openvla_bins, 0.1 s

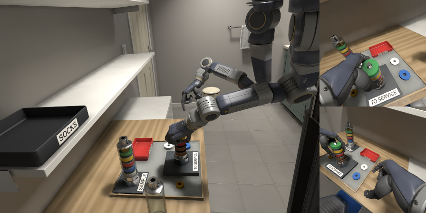R 165 3 1087, 12 99 -3, -99 12 -2, 44, tips 15 7 125, 16 87 126, 6 44 74, -10 40 66, -21 39 60. L 85 144 897, 15 69 71, 98 -4 -17, 42, tips 15 -17 124, 23 -74 125, 6 -74 125, -10 -41 57, -22 -41 51. Base. Camera 632, -10 -91 -40

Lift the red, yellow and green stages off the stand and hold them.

128 128 128 128 128 128 117 128 128 128 128 128 128 128 128 128 128 128 128 128 128 128 128 127 128 128 128 128 70 128 124 126 128 130 128 128 130 127 128 128 128 128 128 128 128 128 128
